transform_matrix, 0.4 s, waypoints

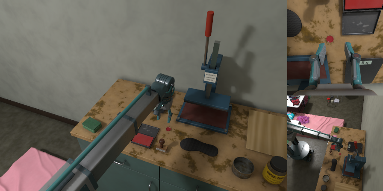R 858 -146 102, 0 0 -100, 0 100 0, 44. Base. Camera 119 -399 889, 70 34 -63, 40 -91 -5
matrix: -1.000 -0.001 -0.003 0.858 -0.001 1.000 0.004 -0.146 0.003 0.004 -1.000 0.102; gripper: 0.044
base: 0.000 0.000 0.000

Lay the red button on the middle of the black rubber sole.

matrix: -1.000 0.000 0.000 0.866 0.000 1.000 0.000 -0.166 0.000 0.000 -1.000 0.097
